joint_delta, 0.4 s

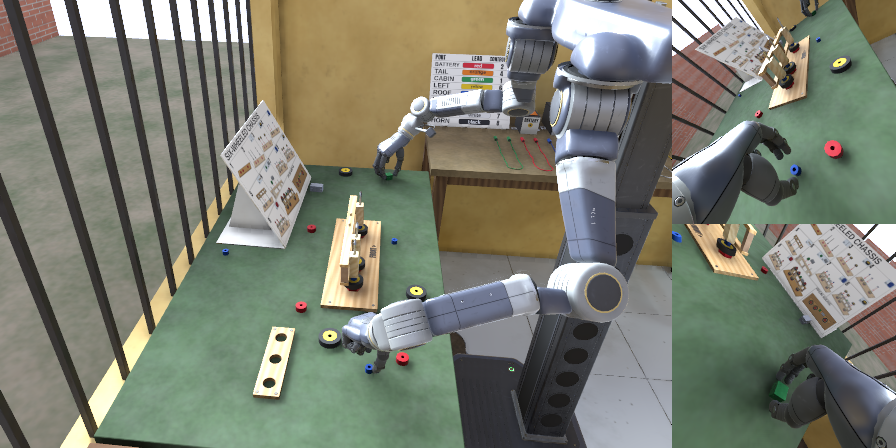R joints 99 51 -95 65 94 -53 -74, 387 -480 21, 3 2 -100, 88 48 3, 31, tips 15 23 125, 24 68 126, 6 71 126, -10 40 66, -21 39 59. L joints 85 38 -75 69 78 -77 -86, 415 365 39, 3 -4 -100, -50 86 -5, 34, tips 15 -22 124, 24 -71 125, 6 -71 125, -10 -40 66, -21 -39 60. Torso joints 680. Base. Camera 424 1051 776, 8 -84 -53, -99 -10 1

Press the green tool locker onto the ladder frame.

R497497502493500500491474t499508500i500488500m500490500r500500500l500500500 L500500500500500500500501t500500500i500500500m500501500r499500500l500500500 B500500500
